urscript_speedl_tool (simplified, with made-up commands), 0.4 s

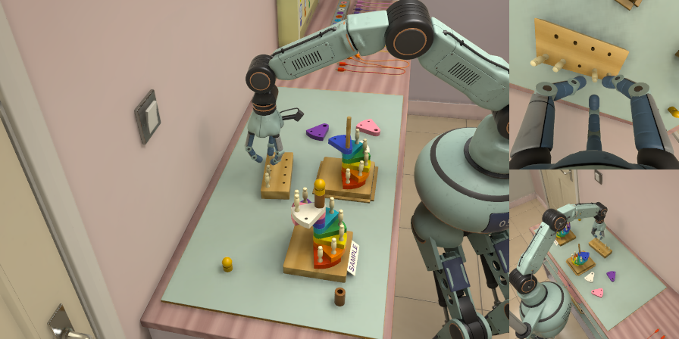R -23 863 1152, 0 100 0, -33 0 -94, 29, tips 0 -23 147, 19 11 147, -19 11 146. Base. Camera 978, -4 62 79, 100 7 0

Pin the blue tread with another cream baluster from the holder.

speedl(in_tool([0.000, 0.003, 0.060, 0.00, 0.00, 0.00]), a=5)
rq_move(203)
set_thumb([0.000, 0.000, 0.000])
set_index([0.000, 0.000, 0.000])
set_middle([0.000, 0.000, 0.000])
set_base([0.000, 0.000, 0.000])
